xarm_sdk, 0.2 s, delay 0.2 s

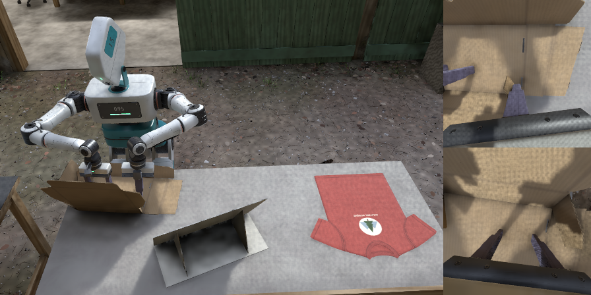R 484 -63 816, 11 -1 -99, -11 -99 0, 80. L 539 126 857, 16 -9 -98, -6 99 -10, 0. Base. Camera 1574 484 2045, -75 1 -66, 3 100 -2
right.set_servo_cartesian([484.4, -63.2, 816.1, -179.9, -6.1, -6.2])
right.set_gripper_position(530)
left.set_servo_cartesian([539.4, 125.7, 856.9, -174.1, 9.1, -175.7])
left.set_gripper_position(0)
base.move(0.0, 0.0, 0.0)

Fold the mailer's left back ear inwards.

right.set_servo_cartesian([484.5, -63.4, 812.2, -179.8, -6.0, -6.3])
left.set_servo_cartesian([540.1, 159.5, 857.6, -173.1, 7.7, -172.9])
base.move(0.1, 0.0, 0.0)
